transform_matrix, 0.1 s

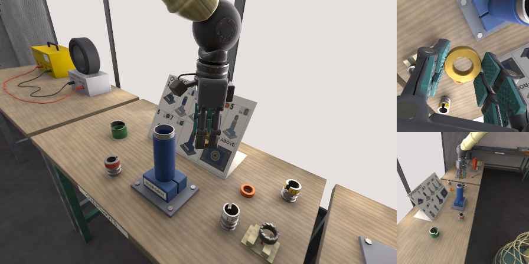R 610 -651 258, 1 0 -100, 94 34 1, 45. Camera 209 -712 520, 83 16 -53, 23 -97 7
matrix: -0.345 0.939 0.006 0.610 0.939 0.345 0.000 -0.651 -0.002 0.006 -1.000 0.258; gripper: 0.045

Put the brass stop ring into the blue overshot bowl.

matrix: -0.393 0.919 -0.003 0.620 0.919 0.393 0.001 -0.597 0.002 -0.002 -1.000 0.273; gripper: 0.033
